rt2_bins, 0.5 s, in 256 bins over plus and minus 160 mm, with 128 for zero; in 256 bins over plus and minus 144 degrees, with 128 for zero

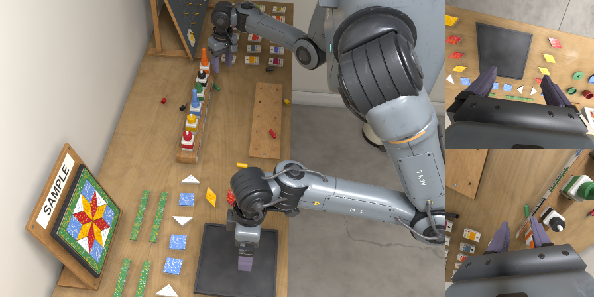R 366 -492 101, 2 -2 -100, 75 66 0, 45. L 221 290 209, 0 0 -100, 0 100 0, 94. Base. Camera 218 822 1119, 7 -67 -74, -99 -11 0

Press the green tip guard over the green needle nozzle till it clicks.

0 127 126 91 129 128 125 133 128 128 128 128 128 128 0 128 128 128
